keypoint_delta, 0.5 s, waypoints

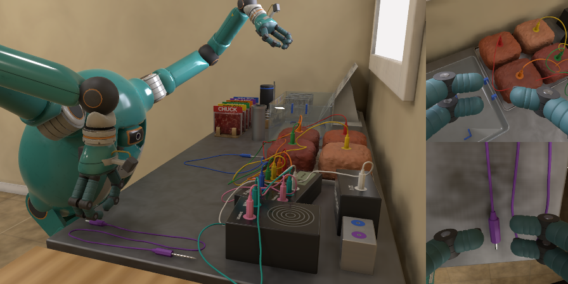R -227 317 642, -7 100 -2, -35 -5 -94, 22, tips 0 -20 130, 12 19 131, -12 19 131. L 245 -2 1266, 50 66 -56, -75 0 -66, 22, tips 0 20 130, 12 -20 131, -12 -19 130. Base. Camera 346, 0 26 97, 100 1 0

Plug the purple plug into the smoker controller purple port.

R498506501502499504499499495t500500500i500500500m500501500 L500500500503500503496500497t500500500i500500499m500500500 B500500500
